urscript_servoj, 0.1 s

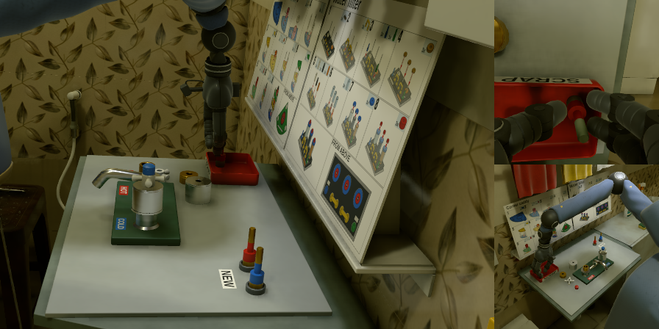R joints 115 -2 -101 101 -65 17 90, 604 303 72, 4 16 -99, -29 95 14, 20, tips 0 -22 177, 15 19 178, -15 22 178. Torso joints 507. Camera 816 -1072 510, -9 94 -33, 99 13 10
servoj([2.0033, -0.0410, -1.7621, 1.7643, -1.1313, 0.3018, 1.5792])
rq_move(222)
set_thumb([0.000, -0.022, 0.177])
set_index([0.015, 0.019, 0.178])
set_middle([-0.015, 0.022, 0.178])
set_torso([0.507])

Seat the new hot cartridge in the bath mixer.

servoj([2.0218, -0.0378, -1.7601, 1.7712, -1.1260, 0.3057, 1.5859])
set_index([0.015, 0.020, 0.178])
set_middle([-0.015, 0.021, 0.178])
set_torso([0.506])
